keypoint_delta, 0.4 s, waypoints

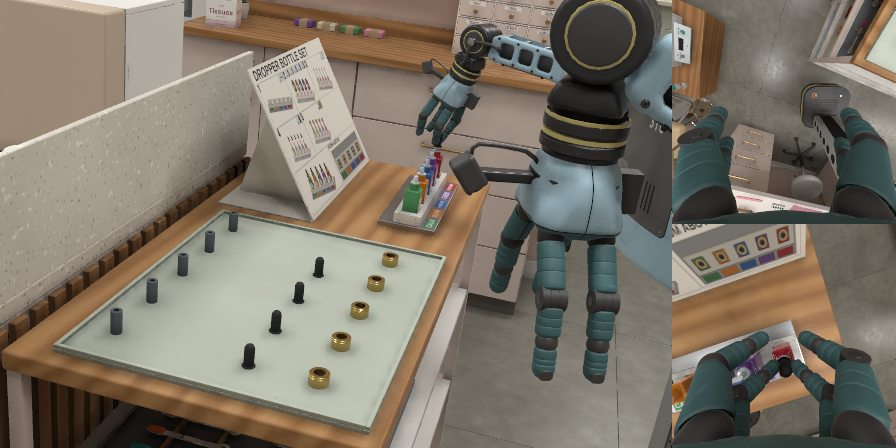R 256 476 1741, -28 94 19, 56 0 83, 29, tips 19 -23 131, 19 23 131, -19 14 133, -19 -12 132. L 192 296 583, 0 100 0, -6 0 100, 112, tips 19 66 131, 19 -66 131, -19 -66 131, -19 66 131. Base. Camera 1459, 4 38 93, 99 -10 0

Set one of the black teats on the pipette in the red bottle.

R501505499497501497502500504t500501500i500500500m500495498r500506498 L500500500 B500500500
